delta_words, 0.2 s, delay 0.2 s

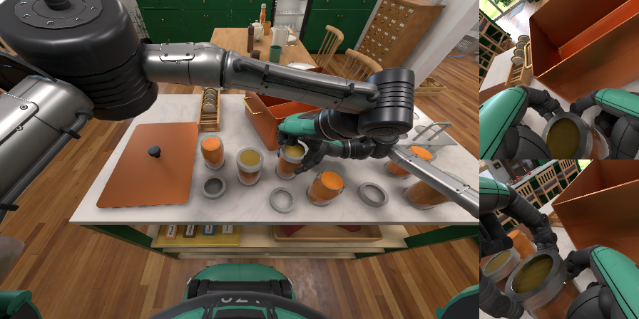R 143 363 273, -78 43 -45, -50 0 86, 56, tips 15 12 124, 24 82 125, 6 85 125, -10 40 61, -21 40 55. L 141 309 271, 0 100 0, 48 0 -88, 62, tips 15 -9 124, 24 -86 125, 7 -86 125, -10 -43 56, -22 -41 51. Base. Head 0 43. Camera 416, 0 79 61, 100 0 0

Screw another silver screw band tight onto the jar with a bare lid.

R right 0 tipaway 0 close 15t503537491i499482497m499480496r500501496l500501497 L left 1 down 4 away 1 cw 39 close 15t501477497i499512499m500511498r500500500l501500501 B500500500
